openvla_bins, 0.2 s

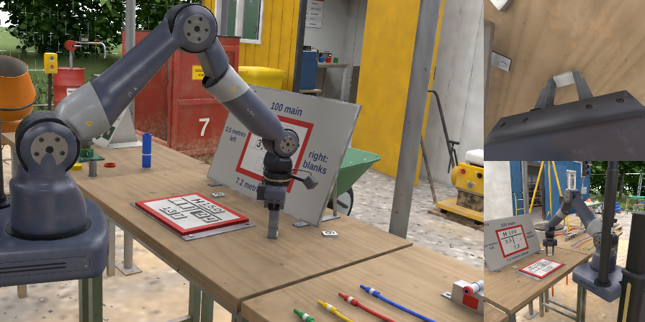R 77 169 1282, -6 97 24, -14 23 -96, 38. Base. Camera 486, 6 -97 -24

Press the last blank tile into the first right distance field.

128 129 128 128 128 128 59 128 128 128
